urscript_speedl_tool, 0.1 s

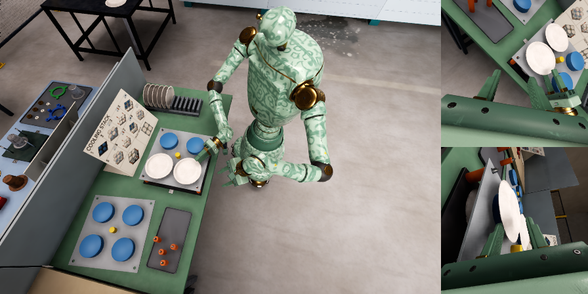R -141 1011 484, -73 21 -65, -16 -98 -14, 41. L -8 886 330, -65 76 -3, -31 -23 92, 50. Base. Camera 1127, -2 87 49, 100 2 0

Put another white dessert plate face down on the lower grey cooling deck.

speedl(in_tool([0.000, 0.000, 0.000, 0.00, 0.00, 0.00]), a=5) # right
rq_move(110) # right
speedl(in_tool([0.000, 0.000, 0.000, 0.00, 0.00, 0.00]), a=5) # left
rq_move(138) # left
set_base([0.000, 0.000, 0.00])
